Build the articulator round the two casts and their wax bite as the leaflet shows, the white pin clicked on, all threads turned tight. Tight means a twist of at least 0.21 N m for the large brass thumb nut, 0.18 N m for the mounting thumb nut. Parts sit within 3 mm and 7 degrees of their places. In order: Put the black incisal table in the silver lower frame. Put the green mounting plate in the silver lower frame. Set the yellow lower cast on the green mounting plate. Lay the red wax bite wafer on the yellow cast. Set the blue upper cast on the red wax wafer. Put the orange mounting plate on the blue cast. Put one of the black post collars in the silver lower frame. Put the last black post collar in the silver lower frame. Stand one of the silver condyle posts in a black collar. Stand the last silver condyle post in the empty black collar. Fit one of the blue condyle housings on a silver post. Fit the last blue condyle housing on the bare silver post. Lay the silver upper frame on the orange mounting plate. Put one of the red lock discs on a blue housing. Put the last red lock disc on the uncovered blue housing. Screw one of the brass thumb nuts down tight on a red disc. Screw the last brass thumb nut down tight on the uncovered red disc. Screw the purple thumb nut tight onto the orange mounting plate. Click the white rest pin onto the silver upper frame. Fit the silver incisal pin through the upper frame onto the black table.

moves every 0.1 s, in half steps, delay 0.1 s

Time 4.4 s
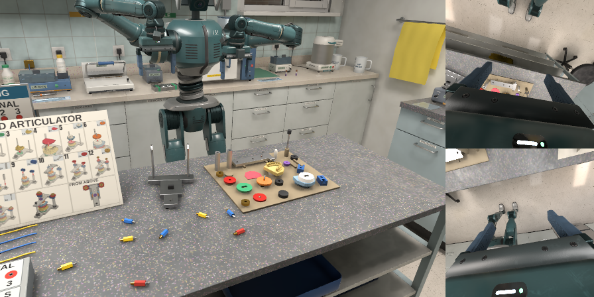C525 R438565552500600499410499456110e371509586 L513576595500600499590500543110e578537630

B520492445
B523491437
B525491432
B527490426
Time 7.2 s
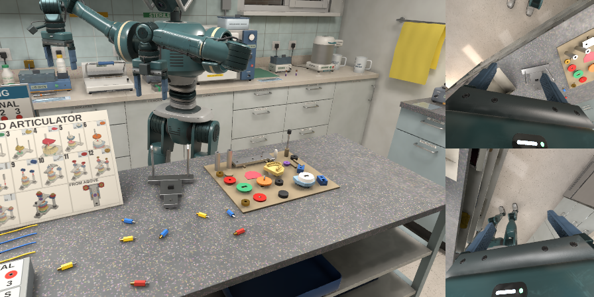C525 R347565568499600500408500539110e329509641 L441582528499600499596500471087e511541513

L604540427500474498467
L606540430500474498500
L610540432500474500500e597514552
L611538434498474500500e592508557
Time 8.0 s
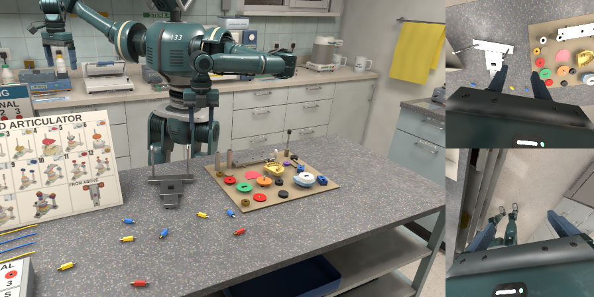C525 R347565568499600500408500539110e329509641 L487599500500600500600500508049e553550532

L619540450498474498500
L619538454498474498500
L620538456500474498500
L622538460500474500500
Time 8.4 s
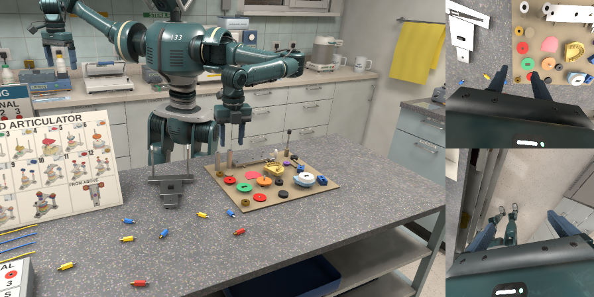C525 R347565568499600500408500539110e329509641 L512607489500600500596500527049e563551543

L623540465498474500500
L622538469498476500500
L618538472500476498500
L603542478500480498500
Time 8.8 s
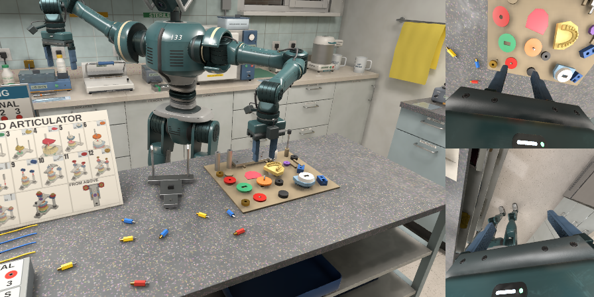C525 R347565568499600500408500539110e329509641 L538616481499600500590501544049e567551550

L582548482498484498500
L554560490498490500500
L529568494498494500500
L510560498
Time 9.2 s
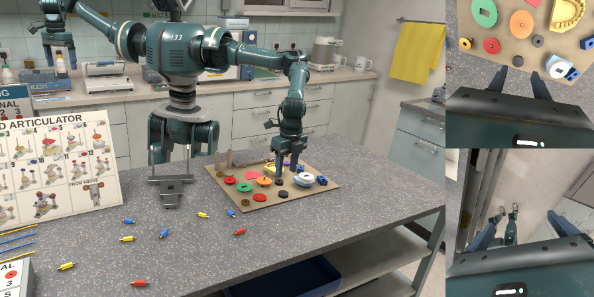C525 R347565568499600500408500539110e329509641 L554627478500600500585500553049e567552550

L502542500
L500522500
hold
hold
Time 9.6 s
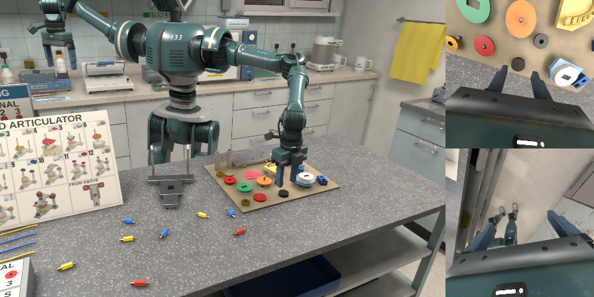C525 R347565568499600500408500539110e329509641 L554635478500600500584500554049e566554548

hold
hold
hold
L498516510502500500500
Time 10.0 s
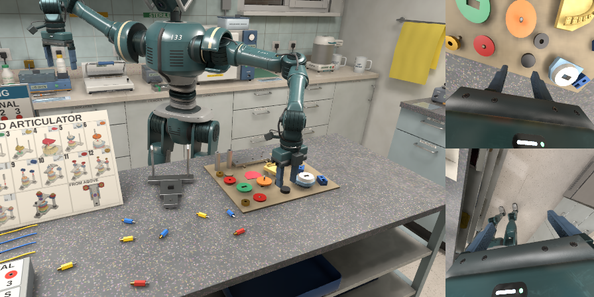C525 R347565568499600500408500539110e329509641 L554635478500600500584500554049e566554548

L499534518
L500548516
L499548506
L500532500
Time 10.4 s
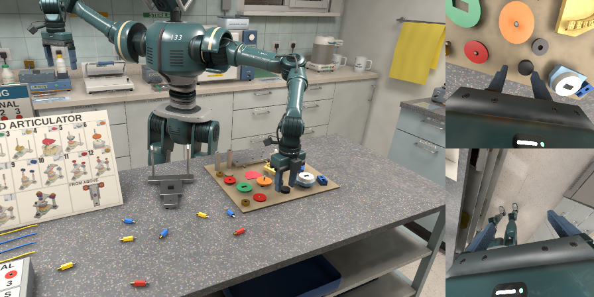C525 R347565568499600500408500539110e329509641 L554642480500600500584500554049e565555548

hold
hold
hold
L502482502500496502500
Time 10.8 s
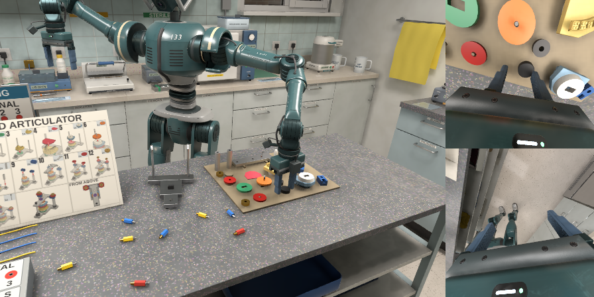C525 R346565568499600500408500539110e329509641 L554643480501600501584499554049e565556547

L503452507500492502500
L506454513498484502500
L505482517498480502500
L506516513498486502500
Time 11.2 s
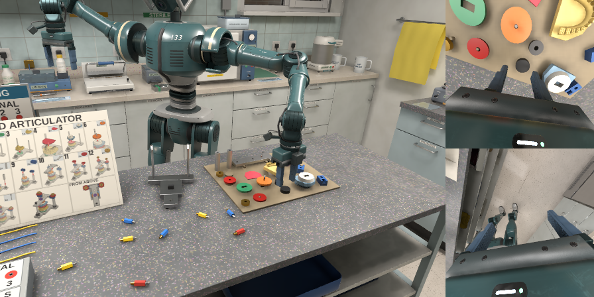C525 R347565568499600500408500539110e329509641 L555636482500600500579500561049e567553550

L503532505
L502526500
hold
hold
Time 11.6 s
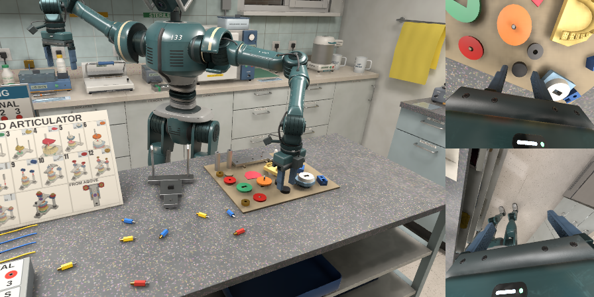C525 R347565568499600500408499539110e329509641 L556641483499600500577501564049e567553551

hold
hold
L498516500500498498500
L498528500
L498524500
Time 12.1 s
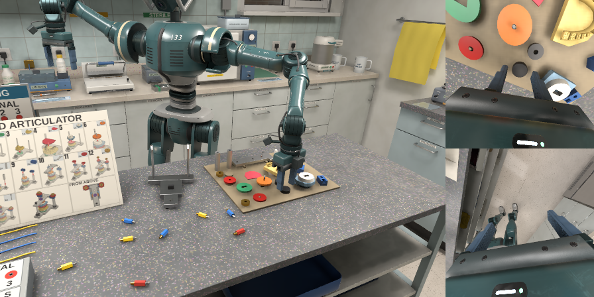C525 R347565568499600500408500539110e329509641 L556642483500600500576501564049e567554550

hold
hold
hold
L500500500502500500460
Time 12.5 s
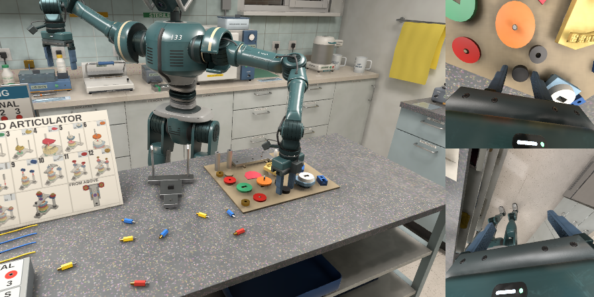C525 R347565568499600500408500539110e329509641 L555645483500600500576500565049e566555549

L500500500502500500460
L500500500500500500460
L500500500498500500465
hold
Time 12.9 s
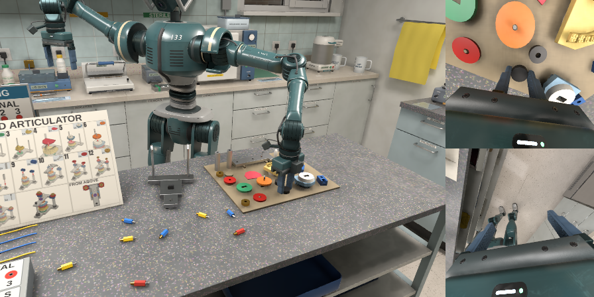C525 R347565568499600500408500539110e329509641 L555645483500600501576500565033e566555549

hold
hold
hold
L498466500
L492432497
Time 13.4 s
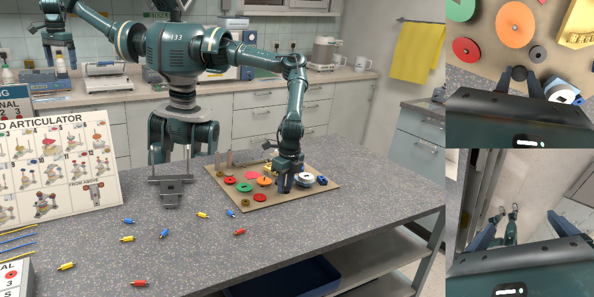C525 R347565568499600500408499539110e329509641 L555644483500600500576500565032e566555549

L477426494
L453444489
L422464480502502500500
L395480473
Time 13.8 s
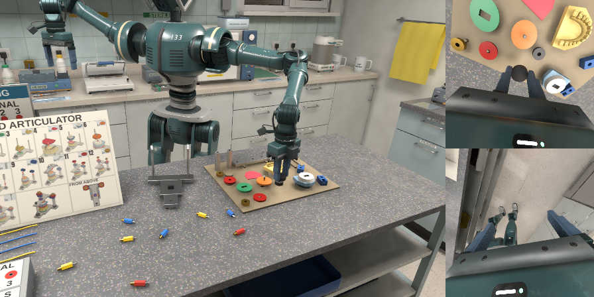C525 R347565568499600500408499539110e329509641 L548630482500600500576500565032e568552552

L375488470500502498500
L371488470
L367490469500502500500
L367490467e436518433
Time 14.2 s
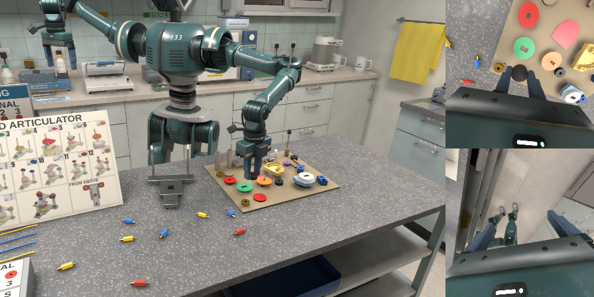C525 R347565568499600500408499539110e329509641 L522627476501600500577499564032e561556541

L369490469500502500500e429510434
L369488469498502500500
L369490469498502500500
L371490468
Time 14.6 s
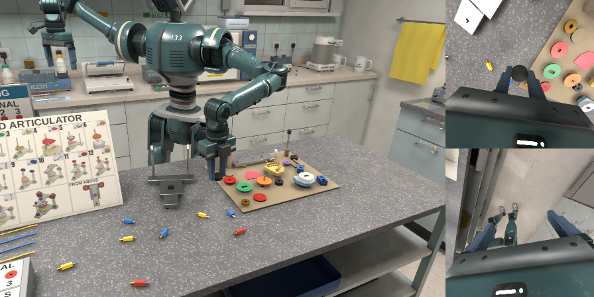C525 R347565568499600500408499539110e329509641 L495625469501600500578499563032e546559527

L377490471500502500500
L387494474
L406506477498502500500
L432522483
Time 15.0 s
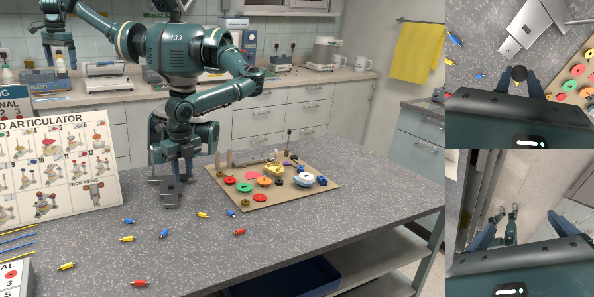C525 R347565568499600500408499539110e329509641 L469623464502600500579498562032e525561517

L459546490
L480562497
L494560499
L498544500
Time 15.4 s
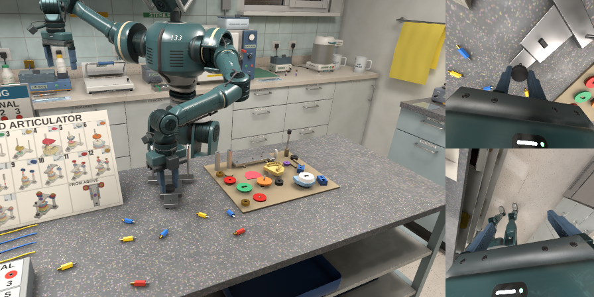C525 R347565568499600500408499539110e329509641 L461633462502600500579499561032e513566515

L500522500
hold
L500500500
hold
L500500500
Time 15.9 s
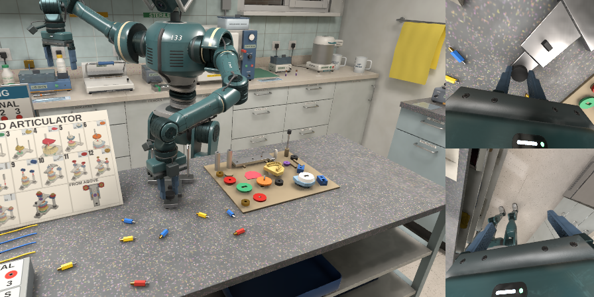C525 R347565568499600500408499539110e329509641 L461637462502600499579499561032e512568515

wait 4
L502504500
L504506503
L506508503
L506510503498500502500
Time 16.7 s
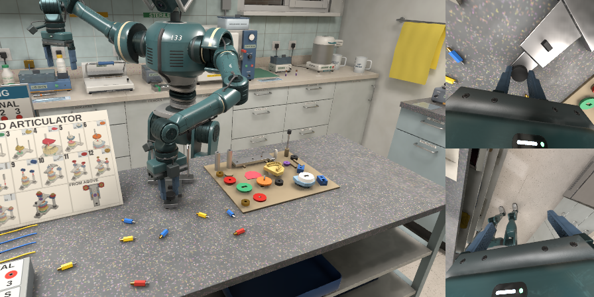C525 R347565568499600500408500539110e329509641 L462638462502600499579499561032e512568515

L504510503
L502510502
L500510500
L500512500
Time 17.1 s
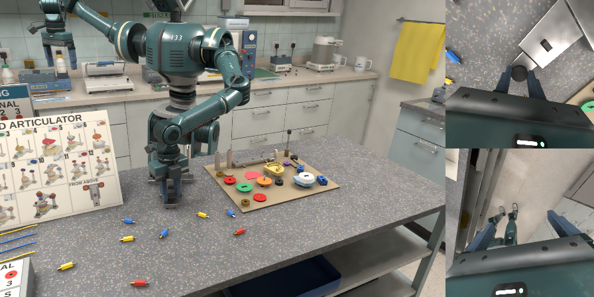C525 R347565568499600500408500539110e329509641 L462640462501600498579500561032e514569516

L500502498
L500502500
hold
hold
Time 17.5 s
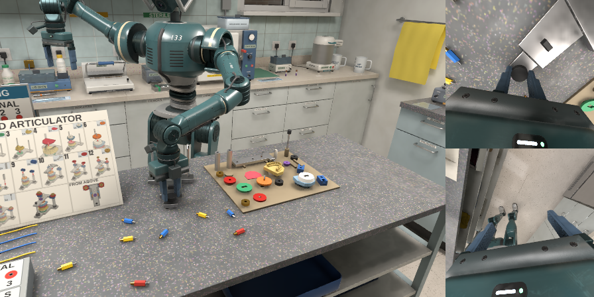C525 R347565568499600500408500539110e329509641 L462640462501600498579500561032e514569516

hold
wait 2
L502504500502502498500
L502506498
hold
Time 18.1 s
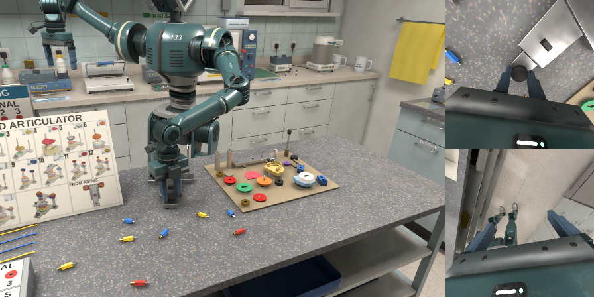C525 R347565568499600500408500539110e329509641 L463640462501600499579500561032e514569516

L504506501
L504506503
L503506505
L501506504
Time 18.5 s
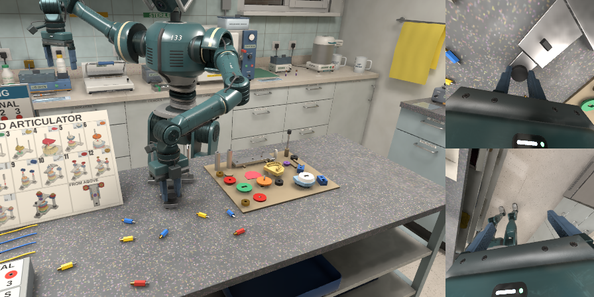C525 R347565568499600500408500539110e329509641 L463640462501600499579500561032e514569516

L499506504
L497506504
L495506503
L496506501
L496506499
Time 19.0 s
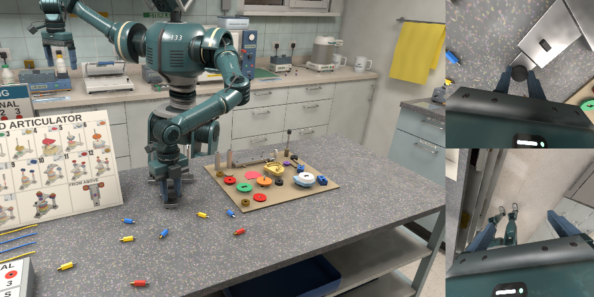C525 R347565568499600500408500539110e329509641 L463640463502600499579499561032e514569516

L496506497500500500500
L497506495
L499506496
L503500496
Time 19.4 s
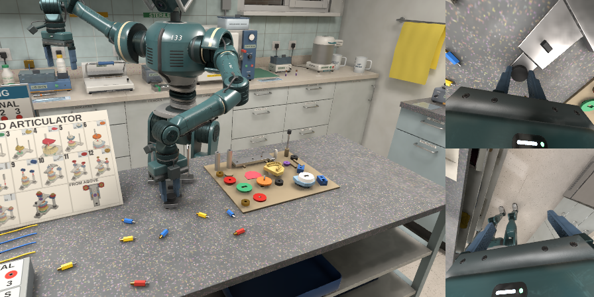C525 R347565568499600500408500539110e329509641 L462640462502600499579499561032e513569516

L505498497
hold
L504502499
L504502501
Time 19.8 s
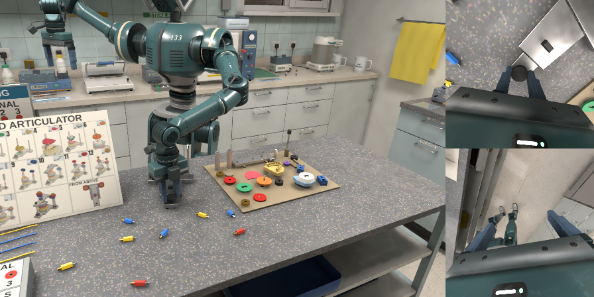C525 R347565568499600500408500539110e329509641 L462641462501600499579499561032e513570516

L504502503
L502502500
hold
hold
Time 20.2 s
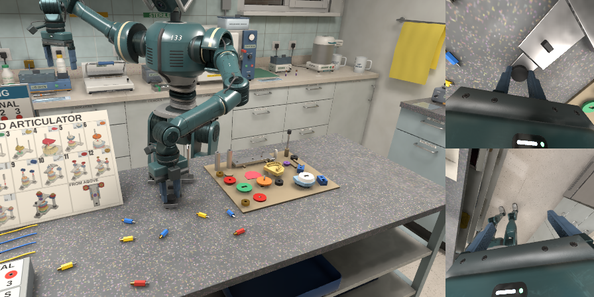C525 R347565568499600500408500539110e329509641 L462641462501600499579500561032e513570516

hold
L502504500
L502506500
L502508500
L502510500
hold
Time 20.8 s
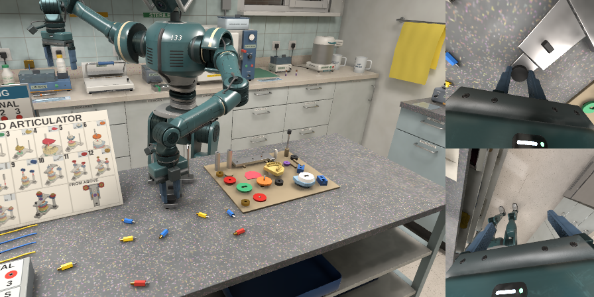C525 R347565568499600500408500539110e329509641 L462641462501600499579500561032e513570516

hold
L502502500
hold
hold
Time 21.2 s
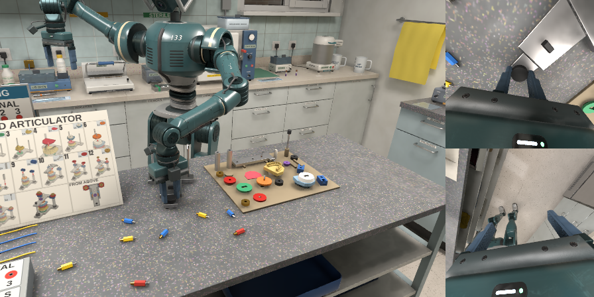C525 R347565568499600500408500539110e329509641 L462641462501600499579500561032e513570516

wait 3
L504504499
L507506497
L509506497
L508506499
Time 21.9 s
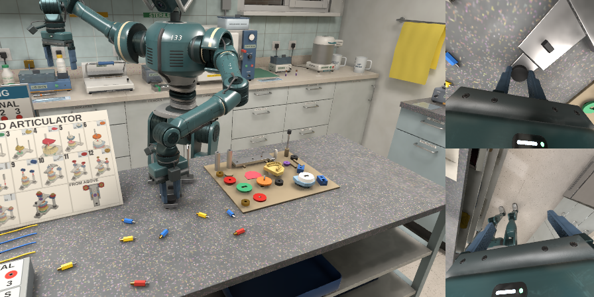C525 R347565568499600500408500539110e329509641 L462641462501600499579500561032e513570516

L508506501
L508506503
L508506503500498498500
L505506505
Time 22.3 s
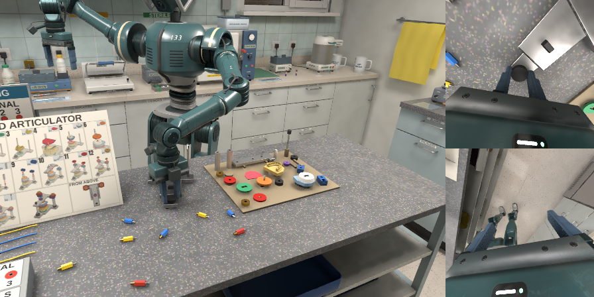C525 R347565568499600500408500539110e329509641 L462641462501600499579500561032e513570516

L503506505
L501506504
L502506502
L500506502
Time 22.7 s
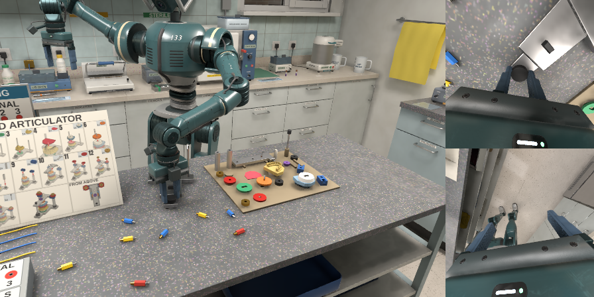C525 R347565568499600500408500539110e329509641 L462641462501600498579500561032e513570516

L500506500
L500506498
L503506496
L505506497
